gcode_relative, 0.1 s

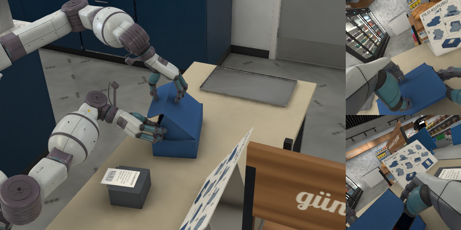R 862 146 119, 75 45 -49, 52 -85 0, 1, tips 22 46 154, 30 70 155, 6 66 153. L 861 270 187, -4 0 -100, -100 -9 4, 61, tips 21 -17 154, 30 -99 155, 6 -99 155. Base. Camera 1236 -1097 1084, -21 80 -57, 97 22 -4

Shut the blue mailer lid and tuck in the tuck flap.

T1 G91 G1 X0.0 Y0.0 Z0.0 A0.0 B0.0 C0.0 S0.1
T2 G91 G1 X0.2 Y0.0 Z-0.8
